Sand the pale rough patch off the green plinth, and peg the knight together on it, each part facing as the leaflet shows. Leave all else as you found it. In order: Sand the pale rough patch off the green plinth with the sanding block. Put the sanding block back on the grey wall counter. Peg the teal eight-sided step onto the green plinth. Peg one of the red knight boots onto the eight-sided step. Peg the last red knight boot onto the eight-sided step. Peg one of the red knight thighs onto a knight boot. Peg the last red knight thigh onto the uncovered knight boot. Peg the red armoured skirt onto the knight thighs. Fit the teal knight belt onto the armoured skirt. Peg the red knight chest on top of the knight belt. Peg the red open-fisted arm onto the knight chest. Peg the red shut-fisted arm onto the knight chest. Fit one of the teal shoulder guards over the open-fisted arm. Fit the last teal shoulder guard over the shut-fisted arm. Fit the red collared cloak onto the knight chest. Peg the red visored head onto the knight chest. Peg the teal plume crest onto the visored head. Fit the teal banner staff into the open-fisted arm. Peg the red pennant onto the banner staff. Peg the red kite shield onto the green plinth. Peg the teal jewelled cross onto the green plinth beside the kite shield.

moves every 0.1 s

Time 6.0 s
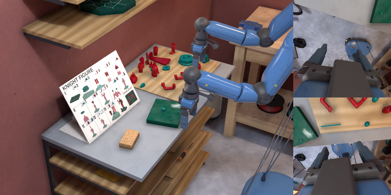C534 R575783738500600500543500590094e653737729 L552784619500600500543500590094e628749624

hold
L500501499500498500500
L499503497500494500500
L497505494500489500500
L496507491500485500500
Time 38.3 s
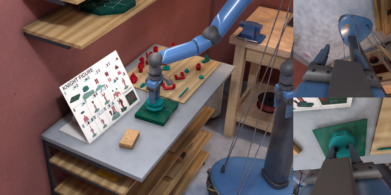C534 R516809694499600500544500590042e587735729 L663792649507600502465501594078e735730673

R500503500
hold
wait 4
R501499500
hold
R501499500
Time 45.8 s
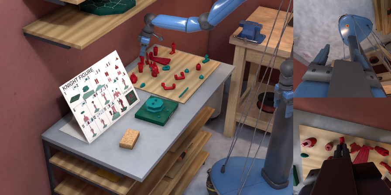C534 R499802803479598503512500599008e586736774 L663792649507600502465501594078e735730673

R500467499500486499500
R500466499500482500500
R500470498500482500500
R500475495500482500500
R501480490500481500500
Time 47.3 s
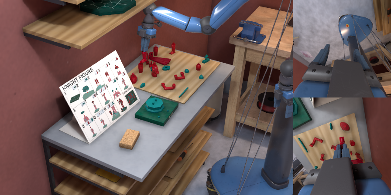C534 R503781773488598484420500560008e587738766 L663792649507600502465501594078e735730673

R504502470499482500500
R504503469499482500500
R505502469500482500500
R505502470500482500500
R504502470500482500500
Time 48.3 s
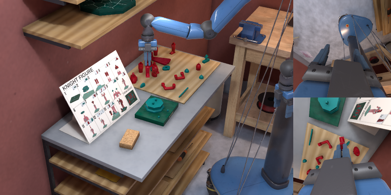C534 R508784739501598479400500492008e586739754 L663792649507600502465501594078e735730673

R504502470500482500500
R504502470500482500500
R504501470499482500500
R504501471499482500500
R505502471500482500500
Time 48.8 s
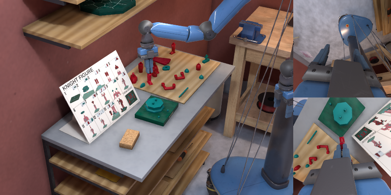C534 R510785722509598481409500458008e584737747 L663792649507600502465501594078e735730673

R504502470500482501500
R504502470500481500500
R505502471500481500500
R504502471500482500500
R504502471500482500500
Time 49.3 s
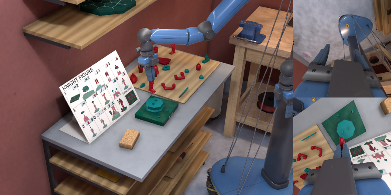C534 R512787705515598486430500428008e581733738 L663792649507600502465501594078e735730673

R504502471499482500500
R504503471499483500500
R503504474500485501500
R503506479500487501500
R503508487500491500500
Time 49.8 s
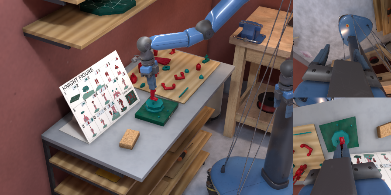C534 R514789691518598490454499411008e577727729 L663792649507600502465501594078e735730673

R501509494500496500500
R500506498
R500502500
hold
hold
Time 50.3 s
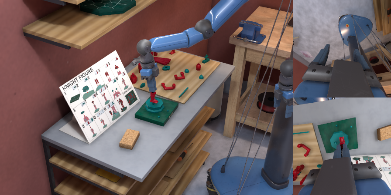C534 R514792691518598490456499410008e577726728 L663792649507600502465501594078e735730673

R501501499
R502503499
R502504499
R500504500
R500504500
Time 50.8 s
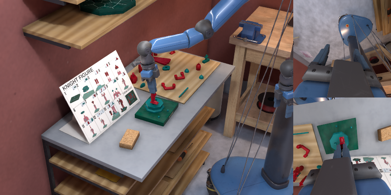C534 R515793690518598490456500410008e577726728 L663792649507600502465501594078e735730673

R500504500
hold
hold
hold
R500503500
R500507501500500500513
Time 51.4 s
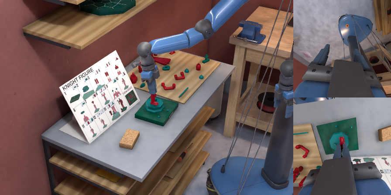C534 R515795690518598490456500410008e576725727 L663792649507600502465501594078e735730673

hold
R500501500
hold
hold
hold
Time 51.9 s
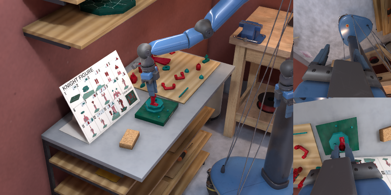C534 R515796690518598490456500410021e576725727 L663792649507600502465501594078e735730673

R500498500
R499492503500501500500
R498486507501504500500
R498488516502509500500
R499493525502514500500
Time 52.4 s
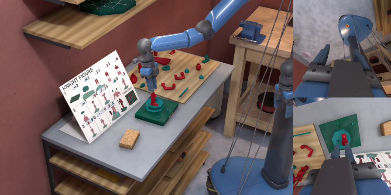C534 R514792695517598491447501415021e578727730 L663792649507600502465501594078e735730673

R500495530502517500500
R501496531502518499503
R500497531502518499500
R500497531503518499500
R500497530503518499500
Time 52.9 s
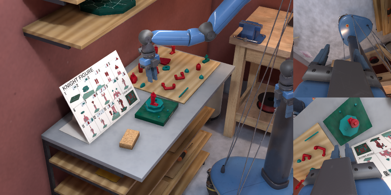C534 R514790713515598489421505439024e582734739 L663792649507600502465501594078e735730673

R500497530503518500500
R500497531503518500500
R501497531502518499500
R500497531502518499500
R500497531502518499500
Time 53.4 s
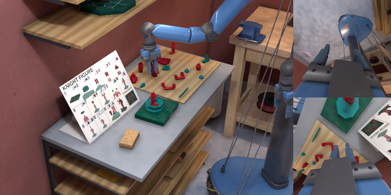C534 R514788730512599489405508470024e586738747 L663792649507600502465501594078e735730673

R500497530502518500500
R500497530503518500500
R501497530503518499500
R501497530502518499500
R501498530502518499500
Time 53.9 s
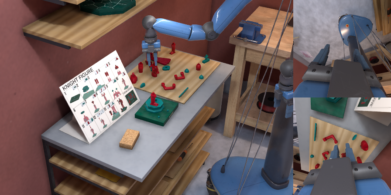C534 R515786747509599489401509506024e588740753 L663792649507600502465501594078e735730673

R502498530502518499503
R503498530502518500500
R504499530502518500500
R505499530502518499500
R506500530502517499500
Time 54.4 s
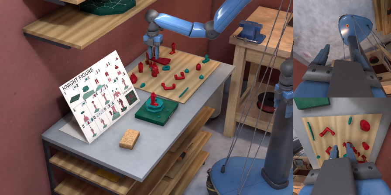C534 R517786764506599490409510540027e591742760 L663792649507600502465501594078e735730673

R506500529502517499500
R507501528502518499500
R508502528501518500500
R509502529501518500500
R510502529502518499500
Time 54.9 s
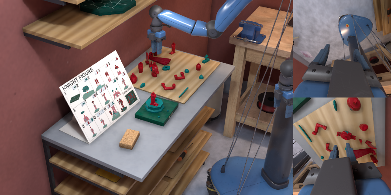C534 R521787780504600491429509569027e595743765 L663792649507600502465501594078e735730673

R511503529502518499500
R511503528502518499500
R511503528502518500500
R510503528502518500500
R511503528501518499500
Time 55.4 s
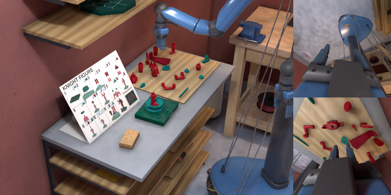C534 R527788796502600493457507590027e599745770 L663792649507600502465501594078e735730673

R511503528501518499500
R511503529502518500500
R511503529502518500500
R511503528501518499500
R511504528501518499500
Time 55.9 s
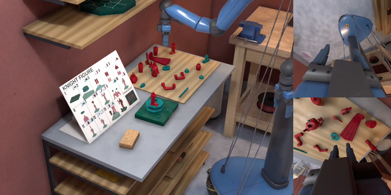C534 R533790812501600494491506599027e601745775 L663792649507600502465501594078e735730673

R511504528502518500500
R511503528502518500500
R511502528501518500500
R511502529501518500500
R511503529501518499503
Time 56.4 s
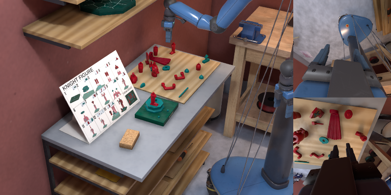C534 R540792828500600497527503596027e603744781 L663792649507600502465501594078e735730673

R511504528501518499500
R511504528502518500500
R511503528502518500500
R511503528501518500500
R511504524501516500500
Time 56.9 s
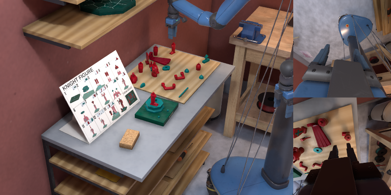C534 R546795844499600499558501581030e603741788 L663792649507600502465501594078e735730673

R508505520501513500500
R505507513501508499500
R503508507501504500500
R501505503500502500500
R500502501500501500500
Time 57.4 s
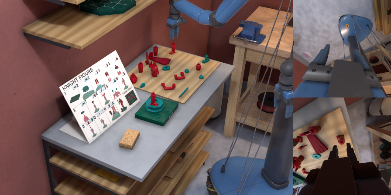C534 R548798849500600499567500574030e603740791 L663792649507600502465501594078e735730673

R500500500
hold
R500500499
R500507499500501500500
R500514499
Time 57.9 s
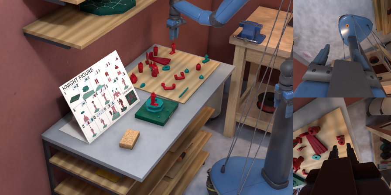C534 R548800849500600500568500573030e603740791 L663792649507600502465501594078e735730673

R500518499500501500500
R500519499
R500516500
R500511500
R500505500
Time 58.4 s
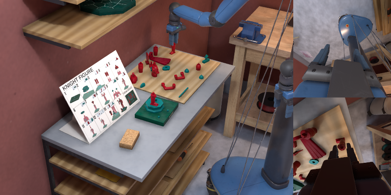C534 R548809848500600500569500573030e603740791 L663792649507600502465501594078e735730673

hold
hold
R501500500500500500470
hold
R500500500
hold
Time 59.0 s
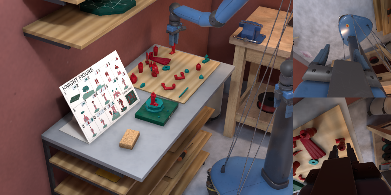C534 R548809848500600500569500573023e603740791 L663792649507600502465501594078e735730673

hold
hold
hold
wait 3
R500489500
R499479496500499500500
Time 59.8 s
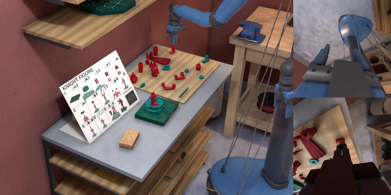C534 R548807848500600500569500573008e603740791 L663792649507600502465501594078e735730673

R496480479500493500500
R493487459500486499500
R491492449500482499500
R490494447500481500500
R490495447500481500500
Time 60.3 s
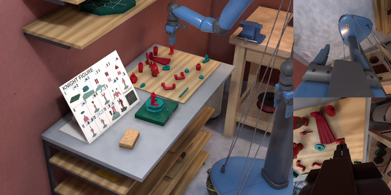C534 R544800827500600501548499588008e607746778 L663792649507600502465501594078e735730673

R490496447499481500500
R490496448499481500500
R490495448499482500500
R490495448499482500500
R490495447500481500500
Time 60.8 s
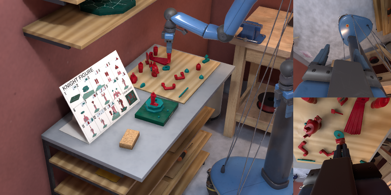C534 R538797798500600500513500599008e611750766 L663792649507600502465501594078e735730673

R489495447500481500500
R490495447499482500500
R490495448499482500500
R490495448499481500500
R489495448499481500500
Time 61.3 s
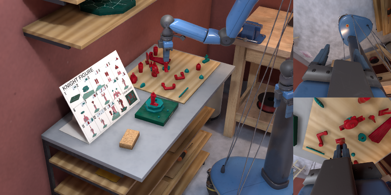C534 R533794768500600500477500597008e610751758 L663792649507600502465501594078e735730673

R489495448500481500500
R490495448500481500500
R490495447499482501500
R490495447499482501500
R490495448499481500500
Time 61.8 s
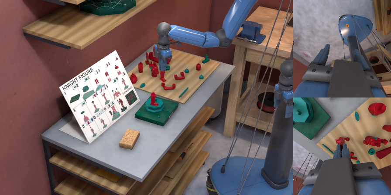C534 R527792739499600500443499582008e605749750 L663792649507600502465501594078e735730673

R490494448499481500500
R490495448500482500500
R490495448500482500500
R490495449499482500500
R491497455499484500500
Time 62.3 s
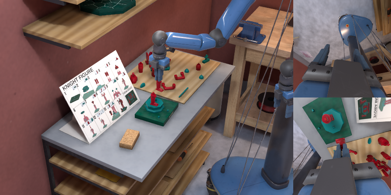C534 R521789710500600500418500557008e595743738 L663792649507600502465501594078e735730673

R493500463500486500500
R495505476500491501500
R498509489499496501500
R500507497499499500500
R500502500
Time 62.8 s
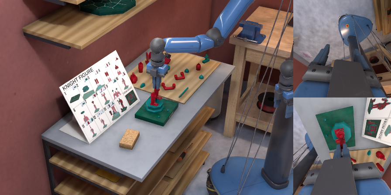C534 R519792698499600500410500544008e591739732 L663792649507600502465501594078e735730673

hold
hold
R499502500
R499505500500501499500
R499505500
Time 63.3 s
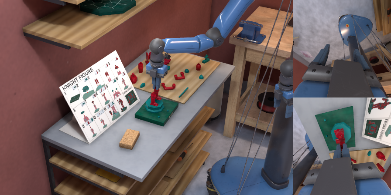C534 R518793698500600500411500545008e591738732 L663792649507600502465501594078e735730673

R499504500
R500504500
R500503500
R500502500
hold
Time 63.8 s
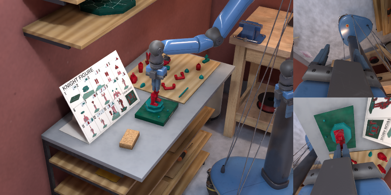C534 R518795698500600499411501545008e590738732 L663792649507600502465501594078e735730673

hold
R500503500
R500506500500500500513
R500505500
hold
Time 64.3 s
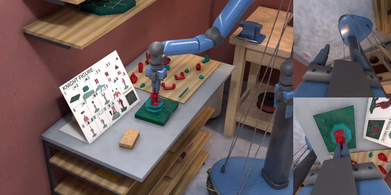C534 R518797698500600499411501545008e590738732 L663792649507600502465501594078e735730673

hold
hold
hold
R500499500
R500491501
R500482503500501500500
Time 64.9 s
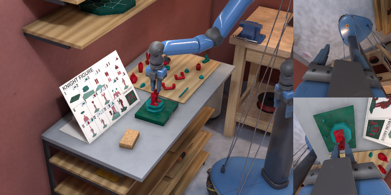C534 R518795698500600499411501545021e590738732 L663792649507600502465501594078e735730673

R498485513500507501500
R495494524500514502500
R494499530500517502500
R493501531500517502503
R493502531499517502500
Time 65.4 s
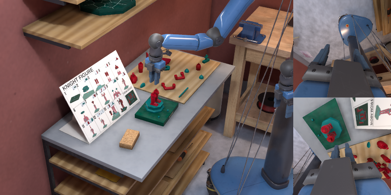C534 R516791710497600500424498566021e592741738 L663792649507600502465501594078e735730673

R494502531499518503500
R494501531500518503500
R494501531500517502500
R493502531500517502500
R493502531500517502500
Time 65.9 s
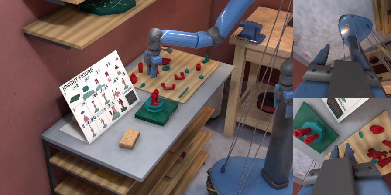C534 R512793728492600500451496587024e594743745 L663792649507600502465501594078e735730673

R493502531500517502500
R493502531500517503500
R494501531500518503500
R494501531499518502503
R494502531499517502500
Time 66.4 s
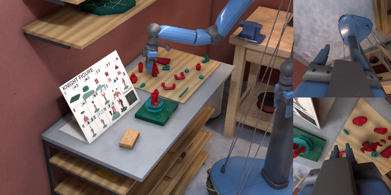C534 R508794745488599502484496599024e594744751 L663792649507600502465501594078e735730673

R494502531500517502500
R494501531500517502500
R493501531500517503500
R494502532500517503500
R494501532500517502500
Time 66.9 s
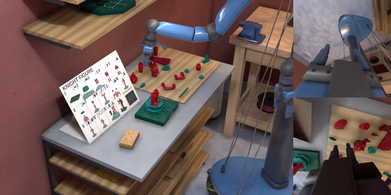C534 R505795763485599506517496599027e593743756 L663792649507600502465501594078e735730673

R494501531500517502500
R494502530500517503500
R494502531499518503500
R494502531499517502500
R494503528500515502500
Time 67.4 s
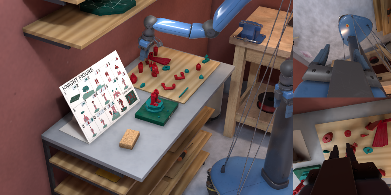C534 R501796781484598510549499587027e590741762 L663792649507600502465501594078e735730673

R495504523500512502503
R497506515500508501500
R497507508500504501500
R499504504500502500500
R500501501
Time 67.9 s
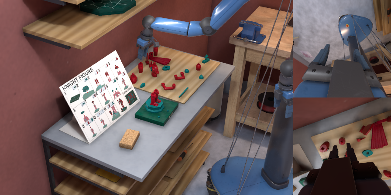C534 R499799788484598512561500580030e587739765 L663792649507600502465501594078e735730673

hold
hold
hold
hold
R498507501501500500500
R497514501
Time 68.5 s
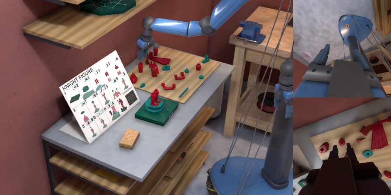C534 R499801789484598513561499580030e587739765 L663792649507600502465501594078e735730673

R496518501
R496519502
R498516502
R499511502
hold
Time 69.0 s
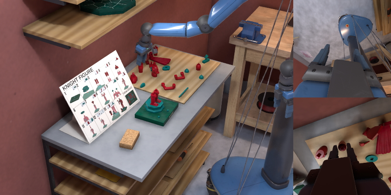C534 R498810789484598513561499580030e584736766 L663792649507600502465501594078e735730673

R500500500
R500500500500500500470
hold
hold
hold
hold
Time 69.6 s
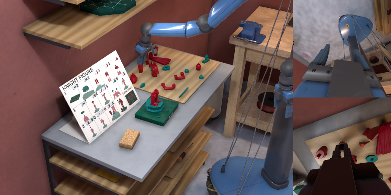C534 R497810790484598513561499580009e584736766 L663792649507600502465501594078e735730673

hold
hold
hold
hold
hold
R500490500
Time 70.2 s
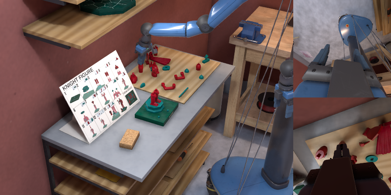C534 R498809789484598513561499580008e584736766 L663792649507600502465501594078e735730673

R500479497
R503474484500499500500
R505472470500498500500
R507473462500497500500
R507474458500497500500
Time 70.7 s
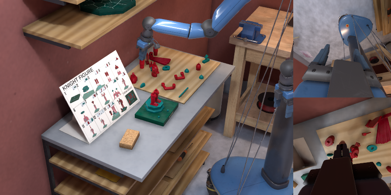C534 R500795776483598512558500582008e589740761 L663792649507600502465501594078e735730673

R507475457500498500500
R507476458500498500500
R507476458500497500500
R508477457500497499500
R508479456499497499500
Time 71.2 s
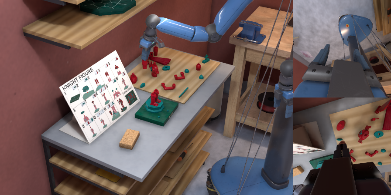C534 R504781752482598512554499584008e592742752 L663792649507600502465501594078e735730673

R507481455499497500500
R507485453500498500500
R508488452500498500500
R508491452500497500500
R508494452500497500500
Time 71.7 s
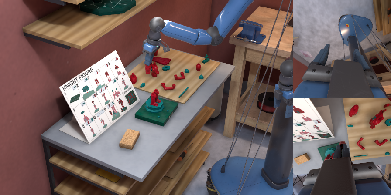C534 R508774725482598511549499587008e592741742 L663792649507600502465501594078e735730673

R509497452499497500500
R508498452499497500500
R508500451500497500500
R508501452500497500500
R507502458
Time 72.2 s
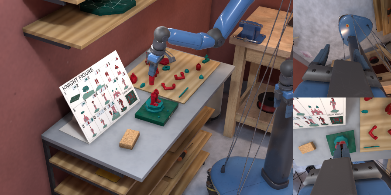C534 R513774698481598510545499589008e592738730 L663792649507600502465501594078e735730673

R506504466499498500500
R504507479
R502510491
R501507498
hold
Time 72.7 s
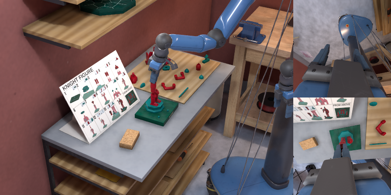C534 R514778690481598509544500590008e592737726 L663792649507600502465501594078e735730673

hold
hold
R499502501500500499500
R499504502500499499500
R499504501
R499504501
